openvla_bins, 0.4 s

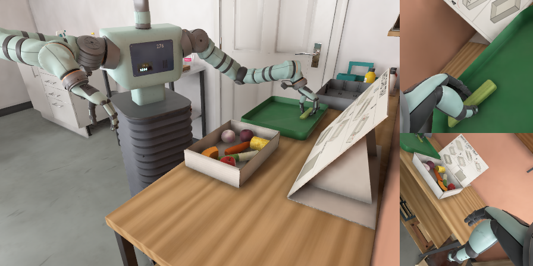R -265 -27 689, 5 89 45, 89 17 -43, 65, tips 13 0 105, 18 77 106, 4 78 105. L 474 -91 1096, 4 89 45, -81 -23 54, 19, tips 13 -22 104, 18 -53 105, 4 -55 105. Base. Camera 1315, -4 -89 -45

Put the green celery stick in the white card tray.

128 128 128 128 128 128 208 128 128 128 128 128 128 128 128 128 127 106 117 128 128 128 13 128 128 128 127 129 127 128 129 127 128 128 128
